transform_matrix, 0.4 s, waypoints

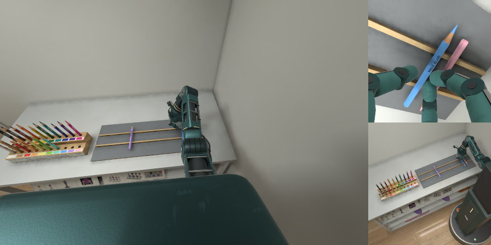R 65 553 68, 14 0 -99, 99 -3 14, 12, tips 0 -26 152, 8 5 153, -7 4 153. Base. Head 85 52. Camera 40 75 717, 5 61 -79, 100 -9 0
matrix: 0.027 0.990 0.139 0.065 1.000 -0.028 0.000 0.553 0.004 0.139 -0.990 0.068; gripper: 0.012; thumb: 0.000 -0.026 0.152; index: 0.008 0.005 0.153; middle: -0.007 0.004 0.153
base: 0.000 0.000 0.000
head: 1.483 0.906

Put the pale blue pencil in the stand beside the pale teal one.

matrix: 0.027 0.989 0.142 0.064 1.000 -0.027 0.000 0.553 0.004 0.142 -0.990 0.068; gripper: 0.011; index: 0.008 0.004 0.153
base: 0.017 0.000 0.000
head: 1.481 0.907
